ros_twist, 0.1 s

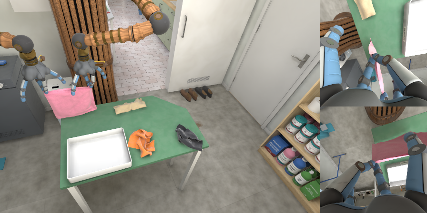R 410 -276 1123, 0 0 -100, 87 50 1, 0, tips 0 -7 180, 115 0 177, 0 9 183, -115 0 177. L 411 -28 1119, 0 -1 -100, 84 54 0, 0, tips 0 8 181, 115 0 177, 0 -6 182, -115 0 177. Base. Camera 1378 15 1860, -64 30 -70, 34 94 9

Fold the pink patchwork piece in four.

right_twist: {linear: {x: 0.000, y: 0.000, z: 0.000}, angular: {x: 0.00, y: 0.00, z: 0.00}}
right_gripper: {position: 0.000}
right_thumb: {thumb_x: 0.000, thumb_y: 0.000, thumb_z: 0.000}
right_index: {index_x: 0.000, index_y: 0.000, index_z: 0.000}
right_middle: {middle_x: 0.000, middle_y: 0.000, middle_z: 0.000}
right_ring: {ring_x: 0.000, ring_y: 0.000, ring_z: 0.000}
left_twist: {linear: {x: 0.000, y: 0.000, z: 0.000}, angular: {x: 0.00, y: 0.00, z: 0.00}}
left_gripper: {position: 0.000}
left_thumb: {thumb_x: 0.000, thumb_y: 0.000, thumb_z: 0.000}
left_index: {index_x: 0.000, index_y: 0.000, index_z: 0.000}
left_middle: {middle_x: 0.000, middle_y: 0.000, middle_z: 0.000}
left_ring: {ring_x: 0.000, ring_y: 0.000, ring_z: 0.000}
cmd_vel: {linear: {x: 0.000, y: 0.000}, angular: {z: 0.00}}
